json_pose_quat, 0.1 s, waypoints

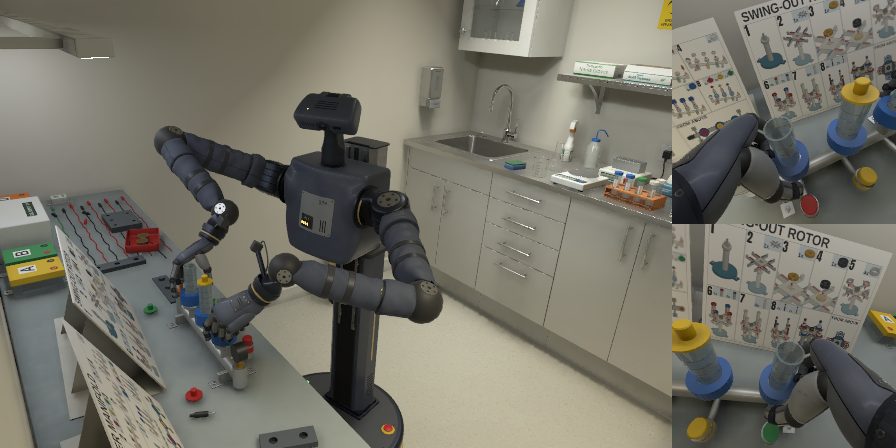R 502 -88 108, 22 34 -91, 85 -53 0, 43, tips 15 7 124, 15 86 125, 6 44 72, -10 40 64, -22 40 56. L 564 115 107, -13 -38 -91, -95 32 0, 43, tips 15 -7 124, 15 -87 125, 6 -43 72, -10 -40 62, -22 -39 58. Base. Camera 1217 929 793, -73 -57 -38, -63 78 4
{"right": {"position": [0.502, -0.088, 0.108], "rotation": [0.100, -0.857, -0.473, -0.181], "gripper": 0.043, "thumb": [0.015, 0.007, 0.124], "index": [0.015, 0.086, 0.125], "middle": [0.006, 0.044, 0.072], "ring": [-0.010, 0.040, 0.064], "little": [-0.022, 0.040, 0.056]}, "left": {"position": [0.564, 0.115, 0.107], "rotation": [0.168, 0.571, -0.795, 0.120], "gripper": 0.043, "thumb": [0.015, -0.007, 0.124], "index": [0.015, -0.087, 0.125], "middle": [0.006, -0.043, 0.072], "ring": [-0.010, -0.040, 0.062], "little": [-0.022, -0.039, 0.058]}, "base": [0.000, 0.000, 0.000]}

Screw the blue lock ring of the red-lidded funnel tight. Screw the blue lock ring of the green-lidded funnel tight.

{"right": {"position": [0.504, -0.089, 0.108], "rotation": [0.142, -0.705, -0.679, -0.148], "gripper": 0.045, "middle": [0.006, 0.044, 0.074], "ring": [-0.010, 0.041, 0.065], "little": [-0.022, 0.040, 0.057]}, "left": {"position": [0.562, 0.115, 0.108], "rotation": [0.130, 0.760, -0.616, 0.160], "thumb": [0.015, -0.006, 0.124], "middle": [0.006, -0.044, 0.074], "ring": [-0.010, -0.040, 0.065], "little": [-0.022, -0.039, 0.059]}, "base": [0.000, 0.000, -0.001]}
